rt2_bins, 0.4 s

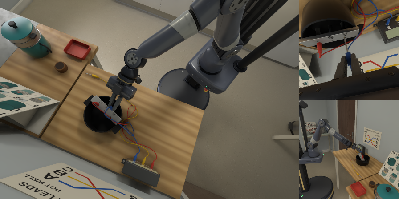R 669 -194 181, 79 12 -60, -15 99 0, 13. Base. Camera 696 -11 751, -27 -14 -95, -67 74 7

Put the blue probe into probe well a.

0 138 130 126 128 128 128 255 128 128 128
